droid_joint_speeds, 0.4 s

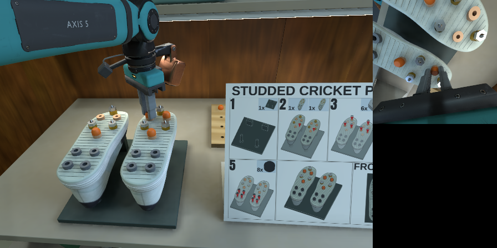R joints 34 -10 110 0 80 29, 469 -270 162, 0 0 -100, 89 46 0, 20. Base. Camera -83 -265 478, 82 -15 -55, -21 -98 -5

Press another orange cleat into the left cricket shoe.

[0.00, 0.00, -0.01, 0.00, 0.00, 0.00, 0.68, 0.000, 0.000, 0.000]
